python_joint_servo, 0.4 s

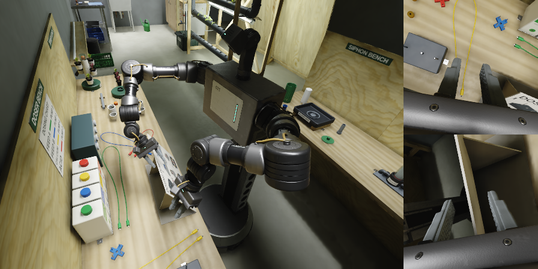R joints 95 27 -117 98 -36 30 -82, 464 -71 249, -33 55 -77, 85 -18 -49, 50. L joints 120 37 -124 125 -61 -17 -7, 544 260 358, 48 0 -88, 0 -100 0, 29. Torso joints 858. Base. Camera 717 612 1071, -45 -60 -66, -83 56 6
right.servo_j([1.652, 0.467, -2.048, 1.717, -0.635, 0.522, -1.437])
right.gripper.move(0.050)
left.servo_j([2.092, 0.644, -2.156, 2.178, -1.072, -0.303, -0.120])
left.gripper.move(0.029)
torso.move(0.858)
base.move(0.000, 0.000, 0.000)

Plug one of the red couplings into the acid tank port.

right.servo_j([1.738, 0.520, -2.038, 1.717, -0.682, 0.610, -1.447])
left.servo_j([2.093, 0.644, -2.156, 2.179, -1.072, -0.303, -0.119])
